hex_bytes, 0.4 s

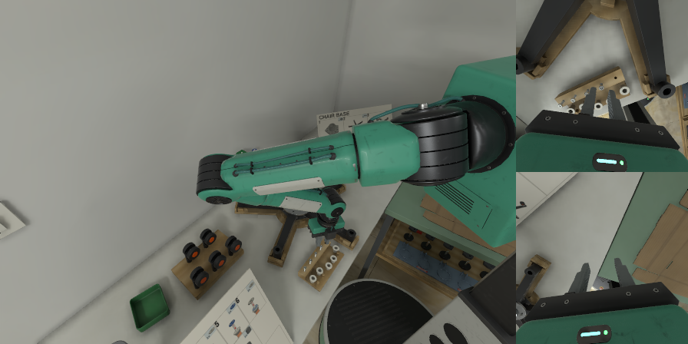R 597 685 834, 0 100 0, 99 0 -17, 47. L 195 768 497, 0 100 0, 98 0 22, 23. Base. Camera 852, -3 65 76, 100 5 0

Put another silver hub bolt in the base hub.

8008008008008008009228057E79228027FD80ECB4800800800
